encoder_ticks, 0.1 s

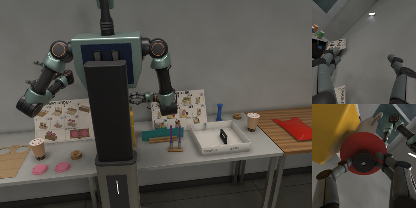R joints -8 9 90 98 -96 -137, 342 -57 1089, -11 99 0, -63 -7 78, 53, tips 0 -36 145, 12 34 146, -12 34 146. L joints -24 36 135 -65 -101 -148, 333 534 1302, 22 97 10, 66 -22 72, 115, tips 0 67 145, 12 -65 147, -12 -65 147. Torso joints 931. Base. Camera -1207 -199 1760, 91 -1 -42, -3 -100 -3
1961,2146,3069,3160,956,488,53,0,-36,145,12,34,146,-12,34,146,1773,2454,3586,1305,901,359,115,0,67,145,12,-65,147,-12,-65,147,931,0,0,2048

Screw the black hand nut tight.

1961,2146,3069,3160,956,489,44,0,-31,145,12,29,146,-12,29,146,1773,2454,3586,1305,901,359,115,0,66,145,12,-65,147,-12,-65,147,931,0,0,2048
